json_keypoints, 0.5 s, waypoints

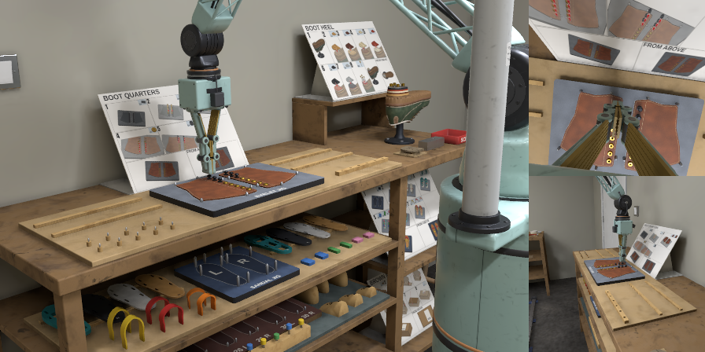R 857 24 69, 0 0 -100, -1 -100 0, 0. Camera -433 1061 477, 69 -67 -26, -70 -71 -2
{"arm": {"points": [857.0, 24.0, 189.1, 856.9, 33.7, 69.1, 856.8, 13.7, 69.2]}}

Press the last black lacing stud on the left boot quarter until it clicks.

{"arm": {"points": [813.3, 11.6, 237.9, 813.4, 44.0, 117.8, 813.1, -21.2, 117.9]}}
